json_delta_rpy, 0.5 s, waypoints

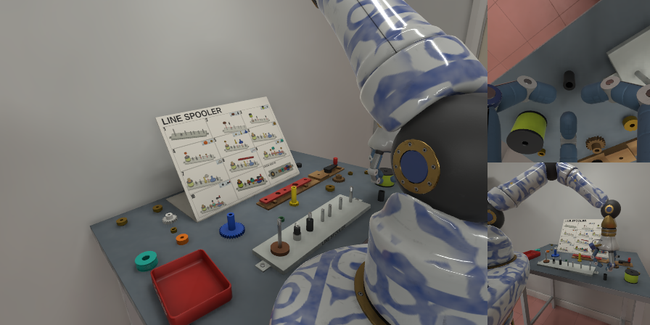R 102 -462 861, 0 1 -100, 100 3 0, 27, tips 0 -22 133, 19 11 133, -18 10 132. Base. Camera 131 288 1185, 43 -83 -35, -90 -43 -8

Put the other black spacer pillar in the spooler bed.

{"arm": {"position": {"x": 3.1, "y": -2.6, "z": -38.1}, "rotation": {"roll": -0.8, "pitch": -0.3, "yaw": -1.3}, "thumb": {"thumb_x": 0.0, "thumb_y": 0.6, "thumb_z": -0.4}, "index": {"index_x": -1.0, "index_y": -1.0, "index_z": 0.0}, "middle": {"middle_x": 0.2, "middle_y": 0.0, "middle_z": 0.2}}}
